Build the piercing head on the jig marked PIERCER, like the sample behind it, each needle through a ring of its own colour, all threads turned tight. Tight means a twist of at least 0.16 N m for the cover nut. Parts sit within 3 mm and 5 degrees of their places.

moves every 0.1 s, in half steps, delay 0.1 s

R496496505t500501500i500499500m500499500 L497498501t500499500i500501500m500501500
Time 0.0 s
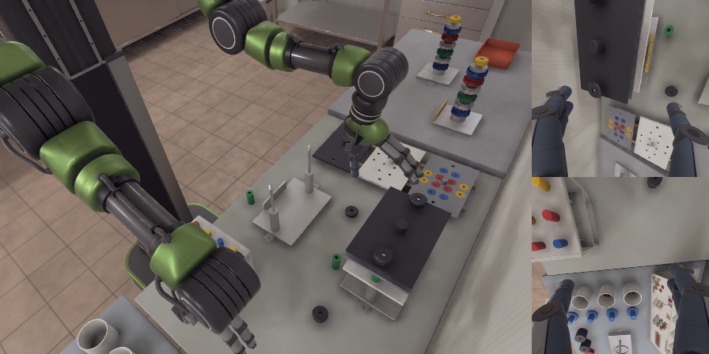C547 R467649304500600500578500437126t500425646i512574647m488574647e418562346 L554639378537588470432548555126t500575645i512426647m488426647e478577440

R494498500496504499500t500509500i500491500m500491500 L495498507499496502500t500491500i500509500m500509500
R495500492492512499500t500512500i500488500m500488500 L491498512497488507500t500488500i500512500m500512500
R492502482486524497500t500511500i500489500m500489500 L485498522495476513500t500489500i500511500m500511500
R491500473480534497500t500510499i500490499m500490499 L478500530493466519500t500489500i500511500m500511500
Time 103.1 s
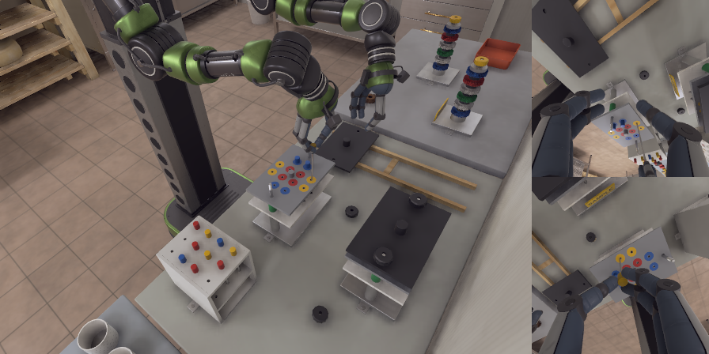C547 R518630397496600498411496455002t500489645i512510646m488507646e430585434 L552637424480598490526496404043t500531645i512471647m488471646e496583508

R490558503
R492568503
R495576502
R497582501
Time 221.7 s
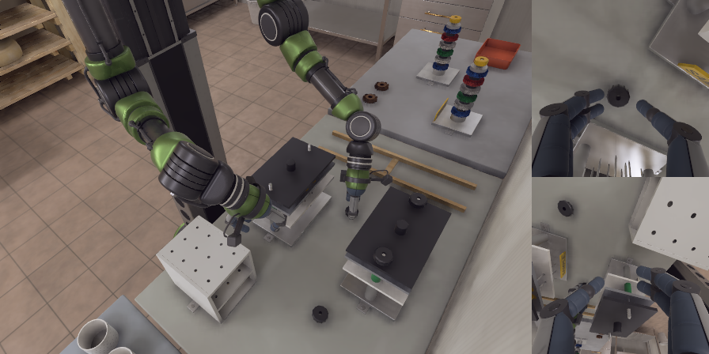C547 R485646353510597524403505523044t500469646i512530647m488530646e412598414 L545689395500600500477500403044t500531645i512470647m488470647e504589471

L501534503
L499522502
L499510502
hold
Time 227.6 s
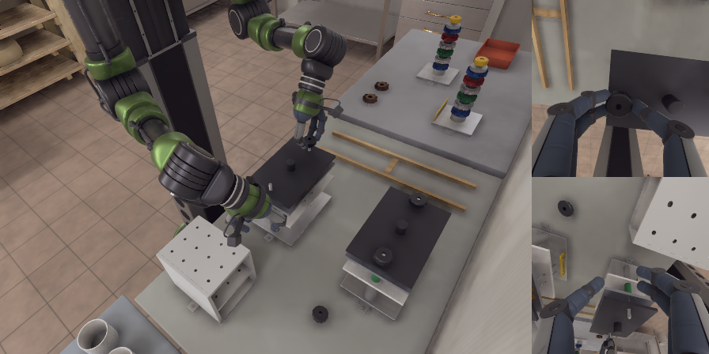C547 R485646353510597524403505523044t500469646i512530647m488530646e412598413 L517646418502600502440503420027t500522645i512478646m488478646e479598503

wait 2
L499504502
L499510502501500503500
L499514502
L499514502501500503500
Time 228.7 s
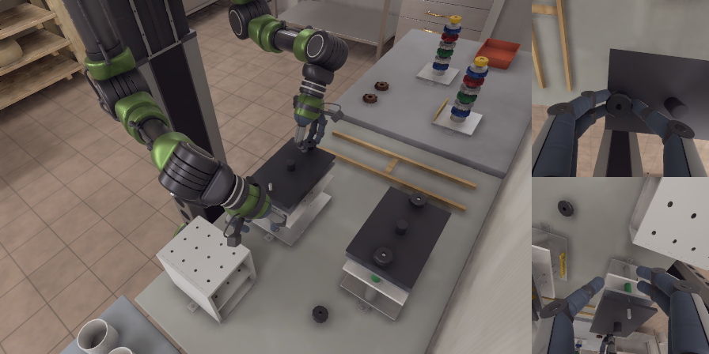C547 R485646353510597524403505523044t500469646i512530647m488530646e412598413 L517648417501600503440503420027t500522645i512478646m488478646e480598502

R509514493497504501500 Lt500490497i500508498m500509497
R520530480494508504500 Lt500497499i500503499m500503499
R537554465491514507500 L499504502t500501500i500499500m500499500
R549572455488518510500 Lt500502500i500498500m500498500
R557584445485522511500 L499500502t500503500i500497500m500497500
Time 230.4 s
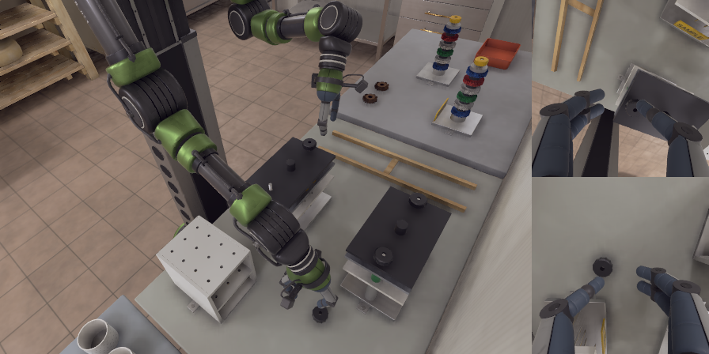C547 R509683329500600501414500552044t500469646i512530647m488530646e437590391 L529636423498600501470500405044t500531645i512470646m488470647e479598503

L561476530497450501500
L561476530499450502500
L560478529499452502500
L551480524500460500500
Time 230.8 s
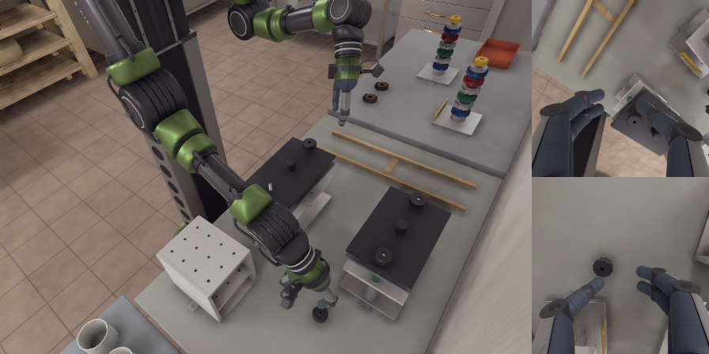C547 R510683328501600500414500552044t500469646i512530647m488530646e437590391 L540632428496600499500499400044t500531645i512470646m488470647e480598502

R497498501 L540484519500468500500
L523490513500480500500
hold
hold
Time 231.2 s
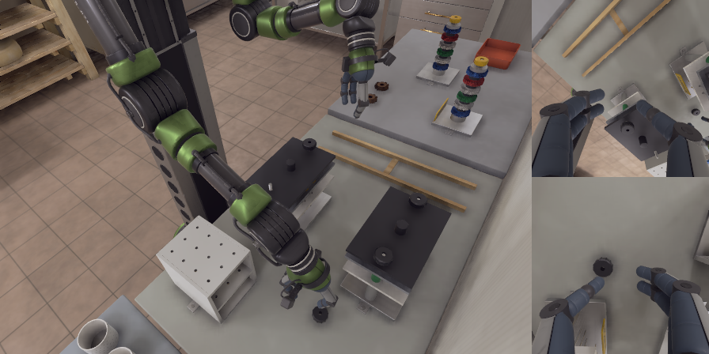C547 R509683328501600500414500552044t500469646i512530647m488530646e437590391 L546629430496600498516499401044t500531645i512470646m488470647e481598501

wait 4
L498500499
R498500499
hold
L497498501
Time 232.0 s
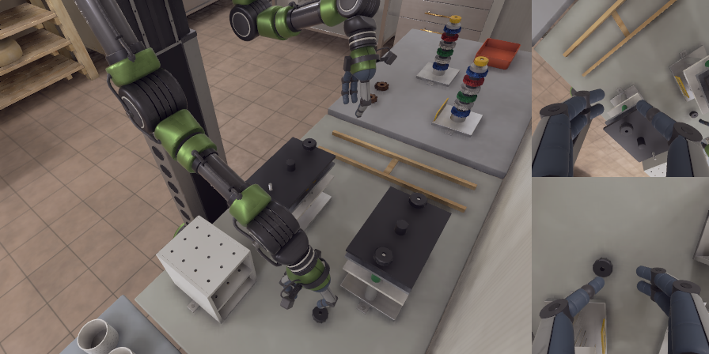C547 R509683328500600500414500552044t500469646i512530647m488530646e437590391 L547629430496600498518499402044t500531645i512470646m488470647e481598501

hold
R499498502
hold
B501500500
B508500500
B517500500
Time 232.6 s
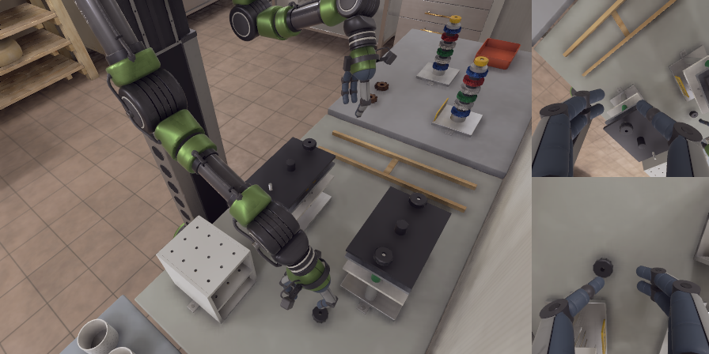C547 R510683328501600500414500552044t500469646i512530647m488530646e438590390 L547629430496600498518499402044t500531645i512470646m488470647e482598500

B524501500
B521501500
hold
hold
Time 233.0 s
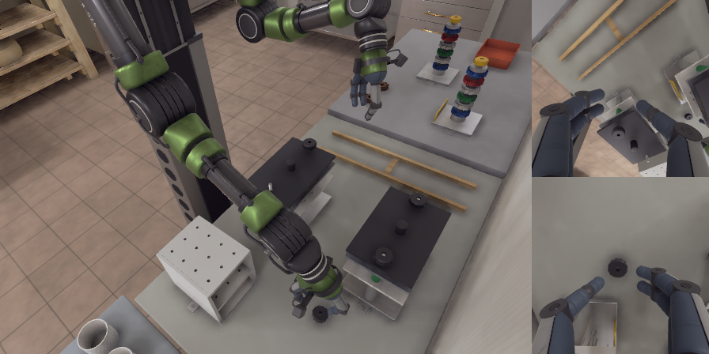C547 R516683323501600500414500552044t500469646i512530647m488530646e444590386 L553629425496600498518499402044t500531645i512470646m488470647e488598496

R488490510498500499500
hold
hold
hold
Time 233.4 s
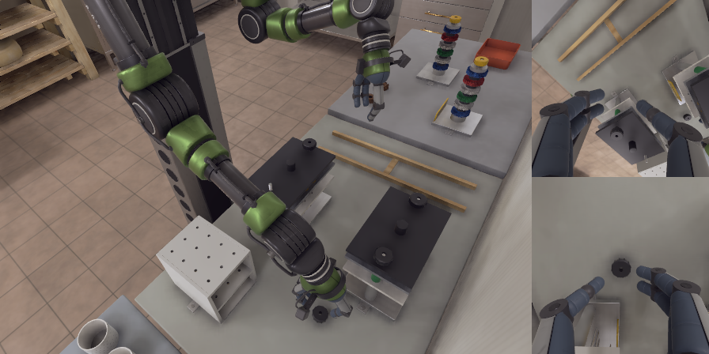C547 R515682324501600500414501552044t500469646i512530647m488530646e443591386 L552629426496600498518499402044t500531645i512470646m488470647e487598496

hold
hold
R497498501
hold
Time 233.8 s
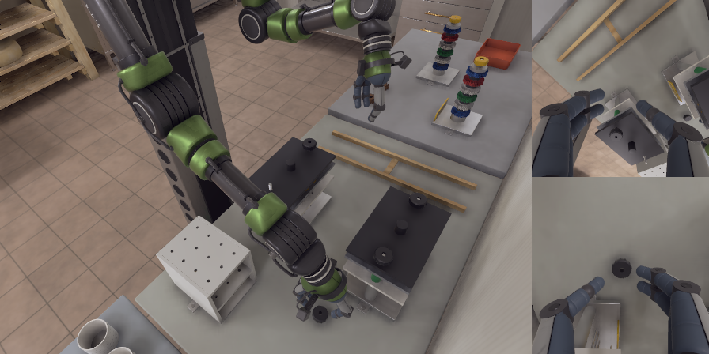C547 R517683323500600500414500552044t500469646i512530647m488530646e444590386 L554630425496600499518499402044t500531645i512470646m488470647e488598496

hold
hold
hold
R500502500
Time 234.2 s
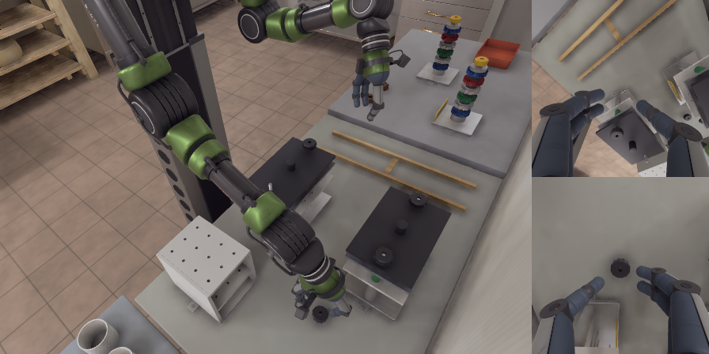C547 R516683323500600500414500552044t500469646i512530647m488530646e444590386 L553629426496600498518499402044t500531645i512470646m488470647e488598496

R502510501 L500500500
R502520501
R502526501
R499526502
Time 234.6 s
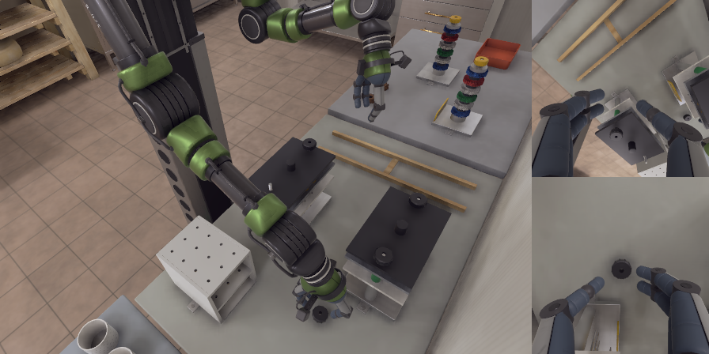C547 R516685323500600500414500552044t500469646i512530647m488530646e445589385 L553629425496600498518499402044t500531645i512470646m488470647e488598496

R499518502
hold
hold
R497500501
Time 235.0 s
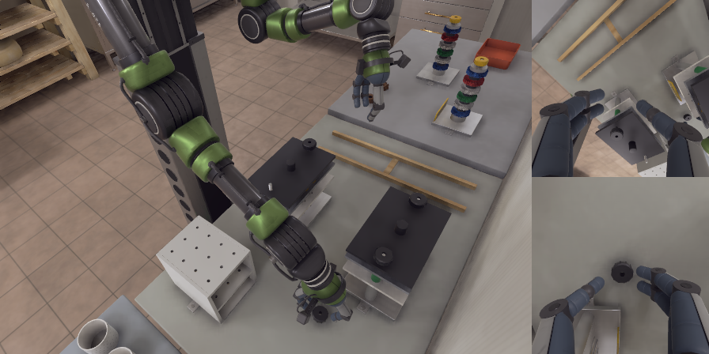C547 R517688323500600500414500552044t500469646i512530647m488530646e447589383 L553629425496600498518499402044t500531645i512470646m488470647e488598496

hold
hold
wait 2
R499518502
R499534504
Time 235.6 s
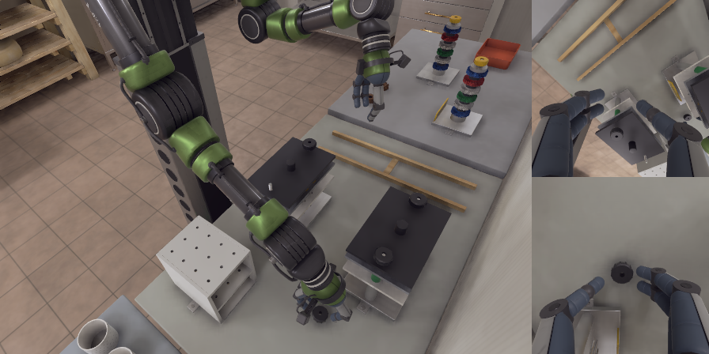C547 R516688323500600500414500552044t500469646i512530647m488530646e447588383 L553629425496600498518499402044t500531645i512470646m488470647e488598496

R499542504
R497534501
R497522501
hold
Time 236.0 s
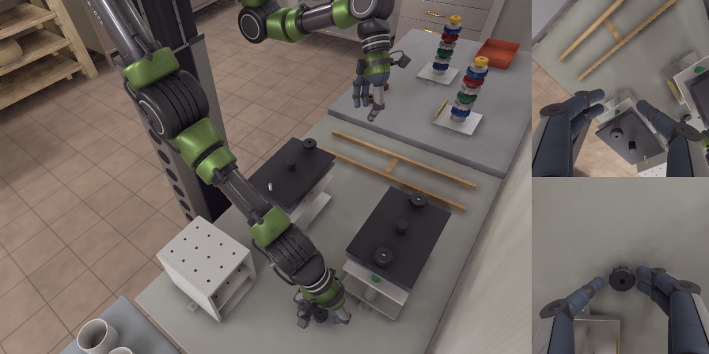C547 R516694323500600500414500552044t500469646i512530647m488530646e451585379 L553629425496600498518499402044t500531645i512470646m488470647e488598496

hold
hold
hold
hold
hold
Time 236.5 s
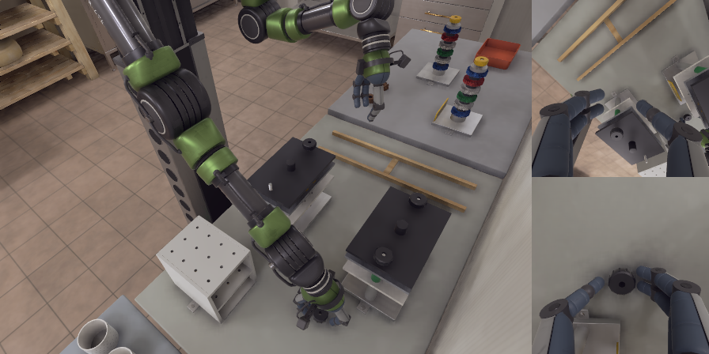C547 R516695323500600500414500552044t500469646i512530647m488530646e452585378 L553629425496600498518499402044t500531645i512470646m488470647e488598496

hold
R497498503
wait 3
R499496502
hold
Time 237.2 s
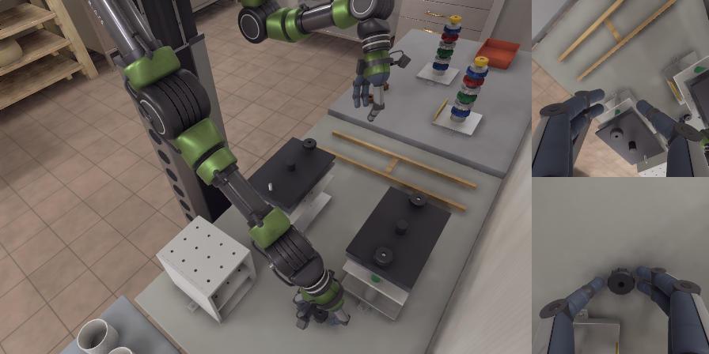C547 R516695323500600500414500552044t500469646i512530647m488530646e452585378 L553629425496600498518499402044t500531645i512470646m488470647e488598496

hold
R499494502t500503500i500497500m500496500
Rt500504499m500498500
R497494501t500503500i500497500m500498500
Rt500505500i500495500m500496500
Ri500495500
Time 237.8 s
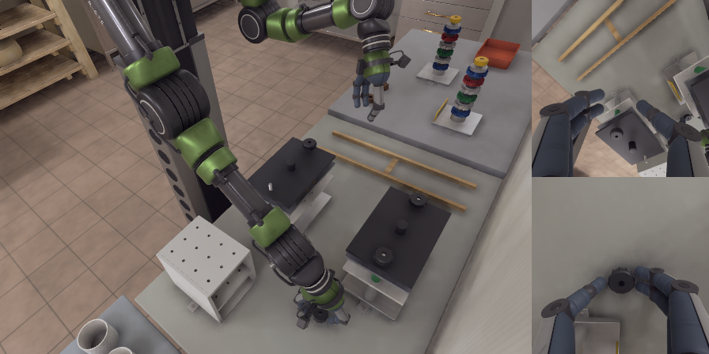C547 R516694323500600500414500552038t500472645i512527647m488528646e451585379 L553629425496600498518499402044t500531645i512470646m488470647e488598496

R499496502t500505500i500495500m500496500
Rt500505500i500495500m500496500
Rt500501500i500498500m500496500
Rt500502499m500499500
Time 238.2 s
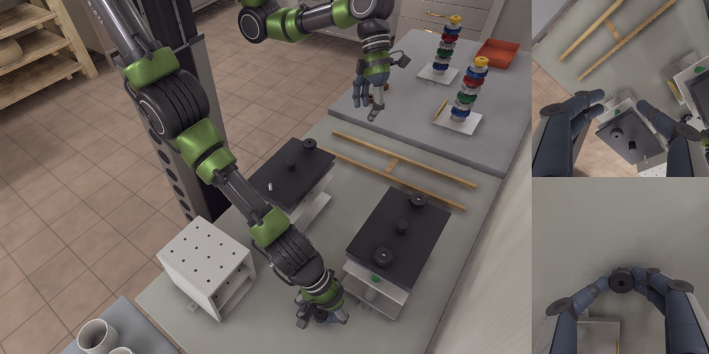C547 R516694323500600500414500552030t500476646i512523647m488524646e451585379 L553629425496600498518499402044t500531645i512470646m488470647e488598496

Rt500508497i500494498m500495499
Rt500515495i500490496m500491497
Rt500515495i500488496m500489497
Ri500488496m500489496
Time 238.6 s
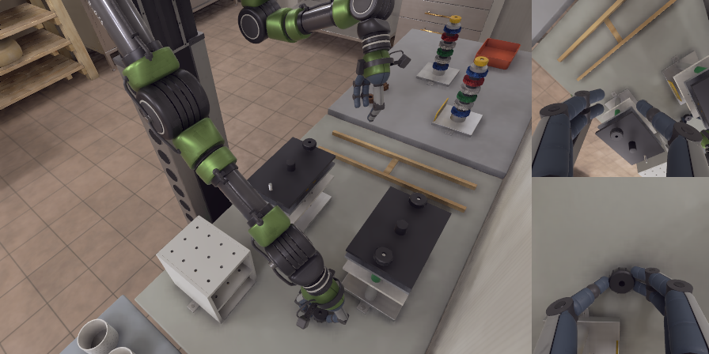C547 R516694323500600500414500552028t500478645i512522646m488524646e451585379 L553629425496600498518499402044t500531645i512470646m488470647e488598496

R499494502
R499472502m500489497
R499444504
R496408509500496500500
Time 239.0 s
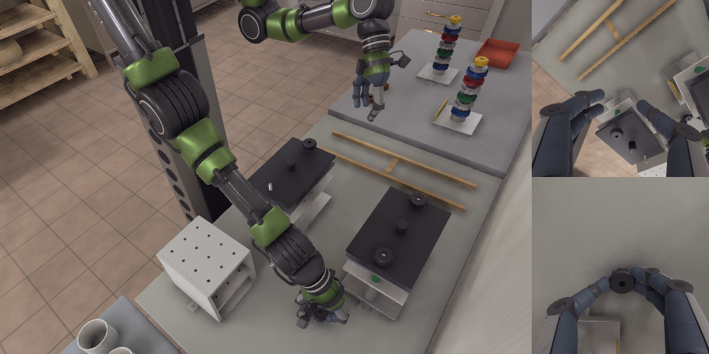C547 R516693323500600500414500552027t500478645i512522646m488523646e449587382 L553629425496600498518499402044t500531645i512470646m488470647e488598496

R496380516499494502500
R495364530499488502500
R494358545499482502500
R494364562499472502500
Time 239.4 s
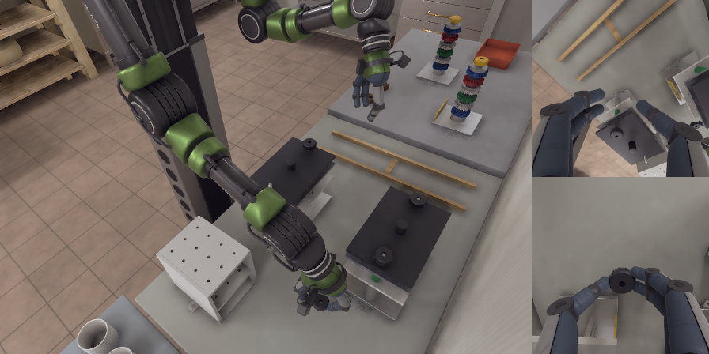C547 R516675326500600500412500548027t500478645i512522646m488523646e439593391 L553629425496600498518499402044t500531645i512470646m488470647e488598496

R494372579501464503500
R492386593501456503500
R494400605501452503500
R493414609501448503500
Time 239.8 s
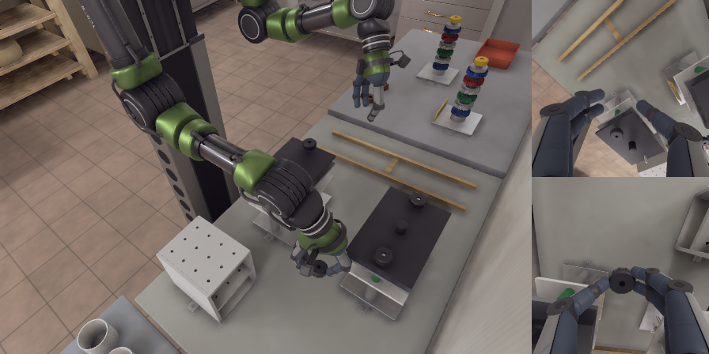C547 R515656338499600499405499531027t500478645i512522646m488523646e432596399 L553629425496600498518499402044t500531645i512470646m488470647e488598496

R494424611501448503500
R494430611501446503500
R495434609501448503500
R496442595502456501500
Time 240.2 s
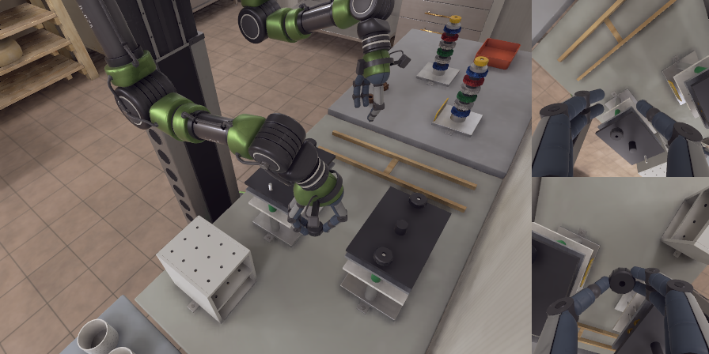C547 R515645352498600499400498508027t500478645i512522646m488523646e428597404 L553629425496600498518499402044t500531645i512470646m488470647e488598496

R497454576502464501500
R497470548
R497484525502488501500
hold
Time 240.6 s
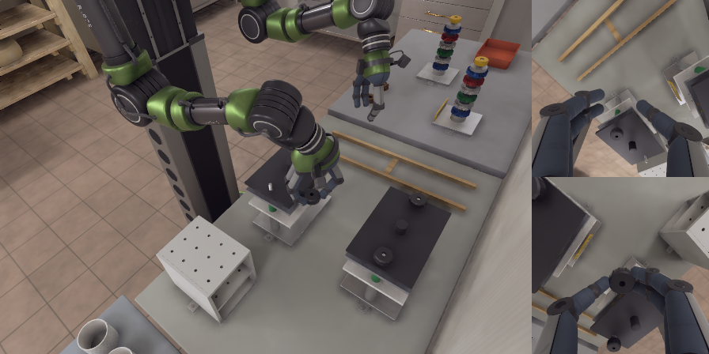C547 R514637365498600498401497486027t500478645i512522646m488523646e425597406 L553629426496600498518499402044t500531645i512470646m488470647e488598496

R499498504502498501500
hold
hold
B499500500
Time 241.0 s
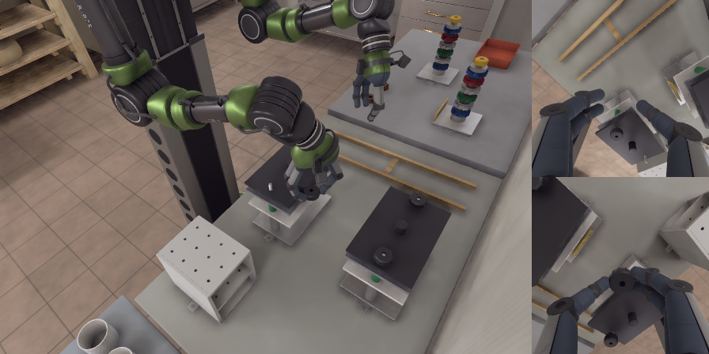C547 R514636366497600499401497484027t500478645i512522646m488523646e425597406 L553629425496600498518499402044t500531645i512470646m488470647e488598496

B491500500
B476500500
B460499501
B450499501
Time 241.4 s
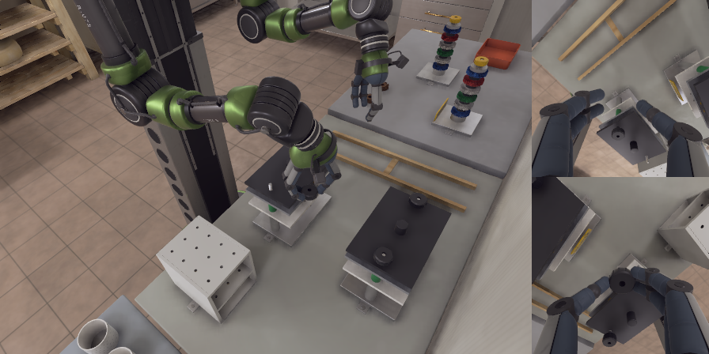C547 R513637368497600500401497484027t500478645i512522646m488523646e422597409 L551630427495600499518500402044t500531645i512470646m488470647e484598499

B447499501
B451499500
B463499500
B480500500
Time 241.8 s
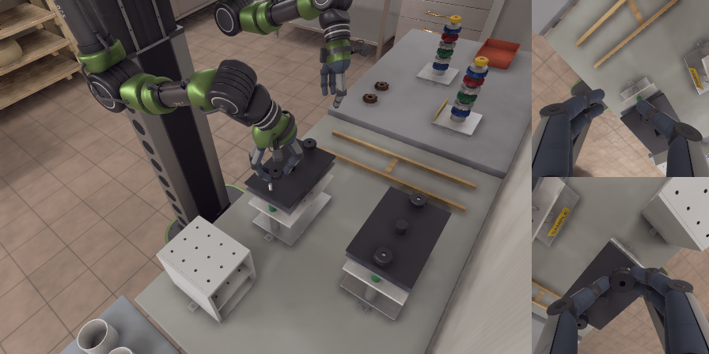C547 R493636383498600499401497484027t500478645i512522646m488523646e405597422 L532628443497600498518499402044t500531645i512470646m488470647e467598512

hold
hold
hold
hold
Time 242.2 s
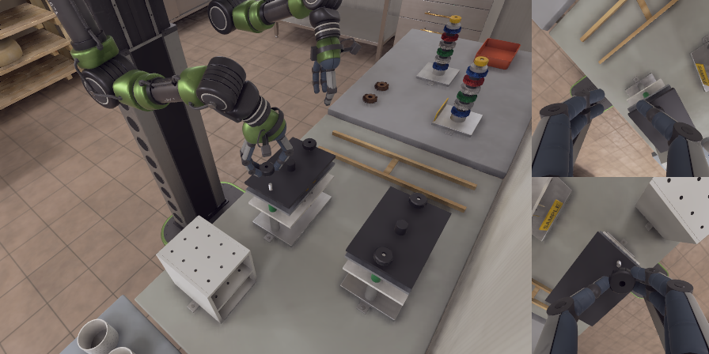C547 R491637385497600499401497484027t500478645i512522646m488523646e402597425 L530629444496600498518499402044t500531645i512470646m488470647e464598514

hold
hold
hold
hold
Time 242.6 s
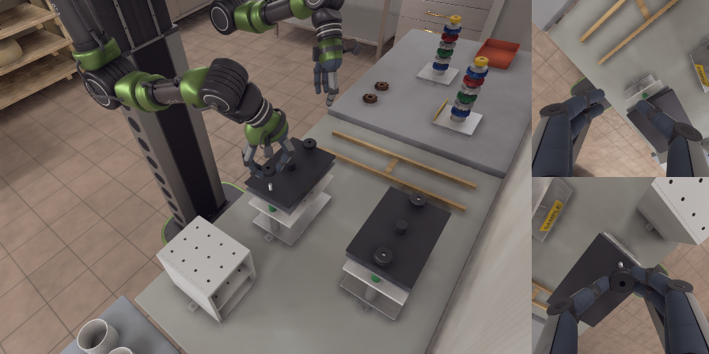C547 R490636386497600499401497484027t500478645i512522646m488523646e401597425 L529629445496600498518499402044t500531645i512470646m488470647e464598515

hold
hold
hold
hold
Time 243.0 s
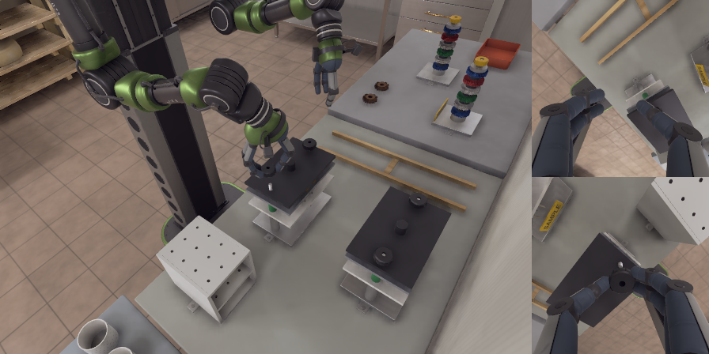C547 R491637385497600499401497484027t500478645i512522646m488523646e402597425 L530630444496600499518499402044t500531645i512470646m488470647e464598515

hold
R496508500t500513496m500488496
R499520497501502498500
R499528497
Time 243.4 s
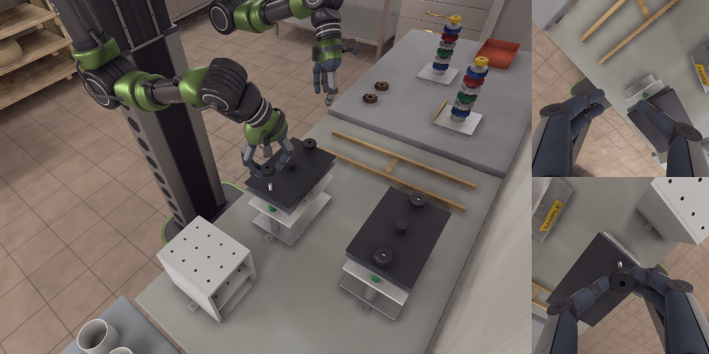C547 R491637385497600499401497484027t500478645i512522646m488523646e402597425 L529629445496600498518499402044t500531645i512470646m488470647e464598515

R498528499
R497520501t500511497i500490497m500490497
Rt500508498i500492498m500492498 L497498501
Rt500509498
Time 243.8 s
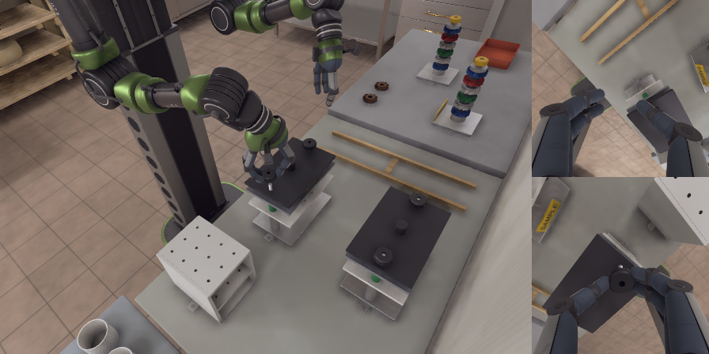C547 R491641385498600500401498485027t500478645i512522646m488523646e401597425 L530629444496600498518499402044t500531645i512470646m488470647e464598515

hold
hold
hold
hold
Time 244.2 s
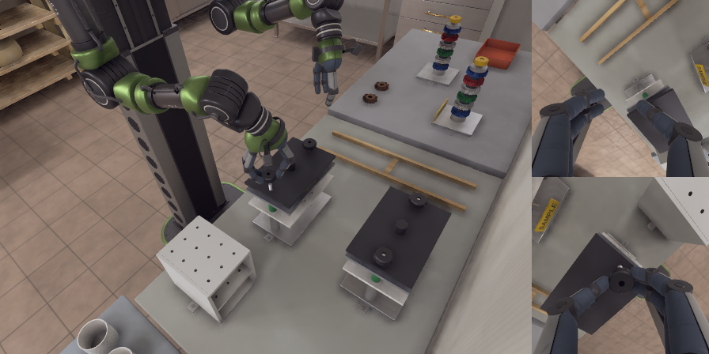C547 R491641385498600500401498485028t500478645i512522646m488523646e401597426 L530629444496600498518499402044t500531645i512470646m488470647e464598515

hold
R498498499
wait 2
R500502500501500498500
R501504498
R499506497501500496500
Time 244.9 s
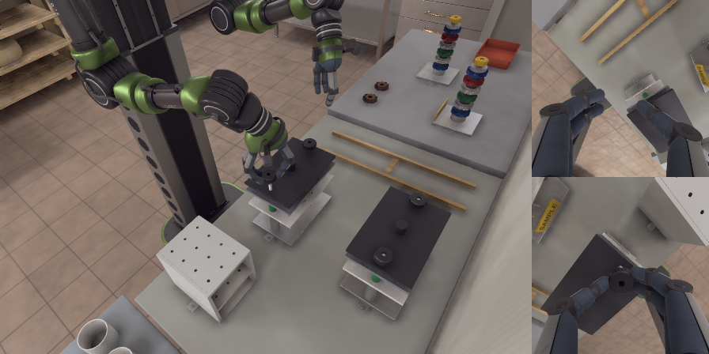C547 R491641385498600500401498485028t500478645i512522646m488523646e401597425 L530629444496600498518499402044t500531645i512470646m488470647e464598515

R499506497502500494500
hold
hold
hold
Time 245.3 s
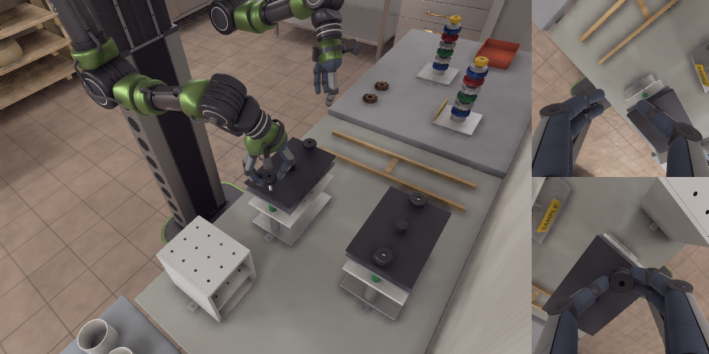C547 R491643384500600501401500485028t500478645i512522646m488523646e400597426 L530629444496600498518499402044t500531645i512470646m488470647e464598515

hold
R497500501
R497500503
hold
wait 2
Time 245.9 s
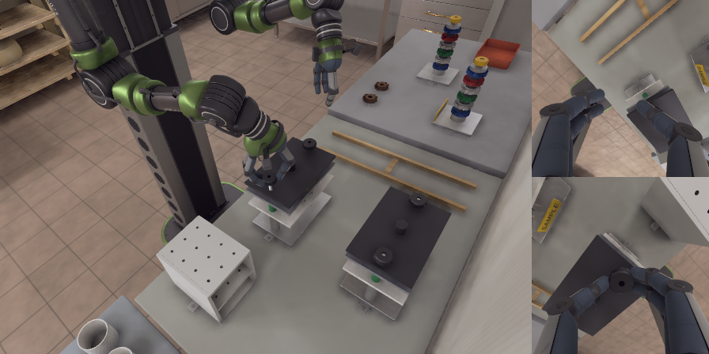C547 R491643384501600501401501485028t500478645i512522646m488523646e400597426 L530629444496600498518499402044t500531645i512470646m488470647e464598515

R499502502
R499506502
R499508502
R499508502
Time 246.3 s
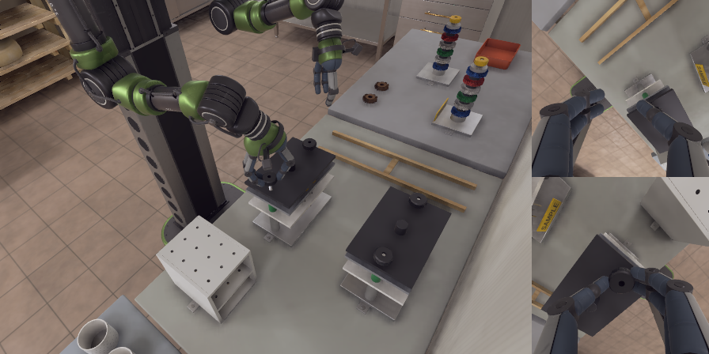C547 R491643384501600501401501485028t500478645i512522646m488523646e400597426 L530629444496600498518499402044t500531645i512470646m488470647e464598515

R497508501
R497510501
hold
hold
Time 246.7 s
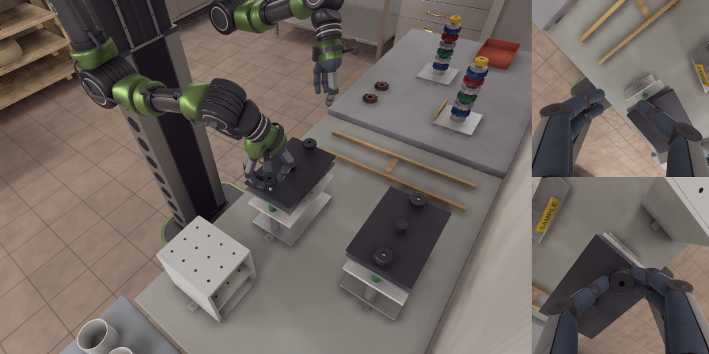C547 R491645384501600501401501485028t500478645i512522646m488523646e400597426 L530629444496600498518499402044t500531645i512470646m488470647e464598515

hold
hold
R499508502
R497514501
R497516501
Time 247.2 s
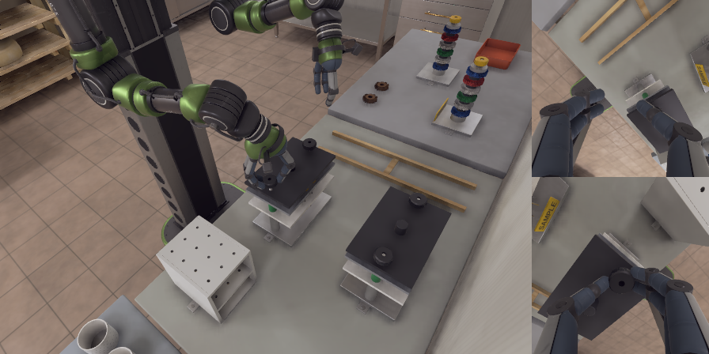C547 R491646384501600501401501485028t500478645i512522646m488523646e400597426 L530629444496600498518499402044t500531645i512470646m488470647e464598515

hold
hold
hold
L487506478501496498500
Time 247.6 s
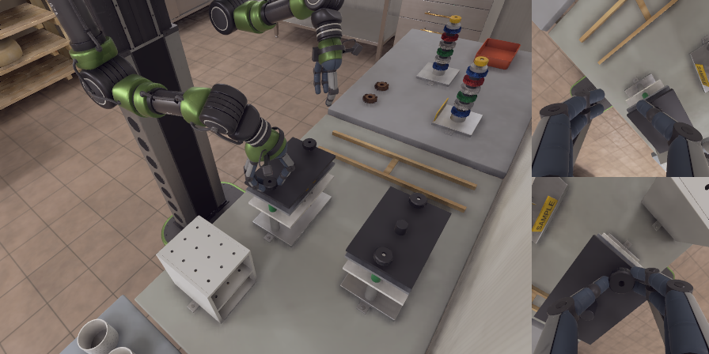C547 R491648384501600501401501485028t500478645i512522646m488523646e399597426 L530629444496600498518499402044t500531645i512470646m488470647e464598515

L476512450501492498500
Rt500511496 L460520414501488496500
Rt500512496i500490498m500491497 L447528390501484496500
Rt500514495i500489497m500489497 L443534380502482494500
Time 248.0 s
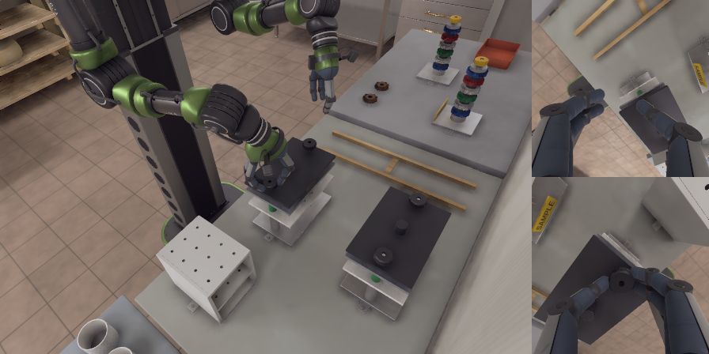C547 R491648384501600501401501485027t500478645i512522646m488523646e400597426 L525632434497600499524500403044t500531645i512470646m488470647e465598513

L443542384502484494500
L456556413500488496500
L471570446
L486568475498496499500
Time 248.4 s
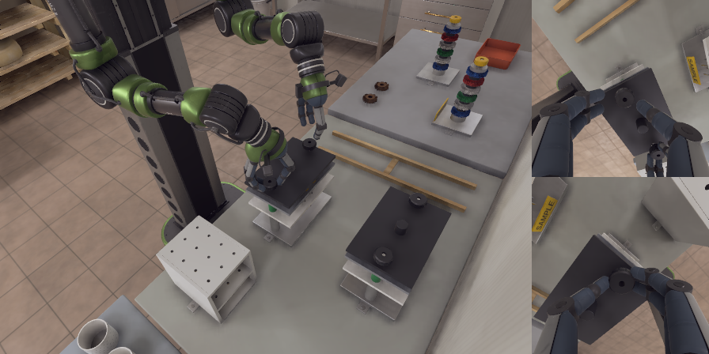C547 R491648384501600501401501485027t500478645i512522646m488523646e400597426 L518639419500600501530501405044t500531645i512470646m488470647e468597508

L493554491
L496532499
L497516501
hold
